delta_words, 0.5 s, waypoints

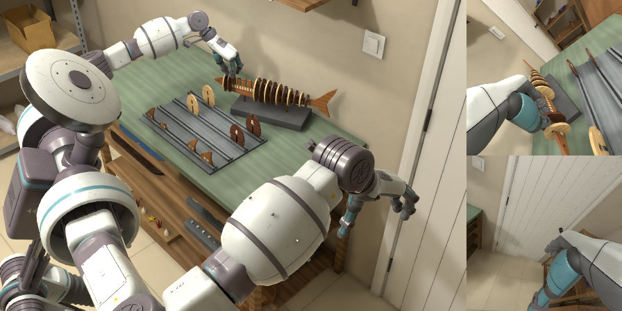R 269 844 762, 0 100 0, 91 0 41, 119, tips 21 -14 152, 30 130 154, 6 130 155. L -47 1188 1901, 15 98 16, -87 5 48, 4, tips 21 -46 154, 30 -71 155, 5 -70 156. Base. Camera 1360, -2 65 76, 100 3 0

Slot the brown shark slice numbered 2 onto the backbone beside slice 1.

R right 0 L left 2 up 24 near 1 open 21t500511499i500488500m500488499 B500500500
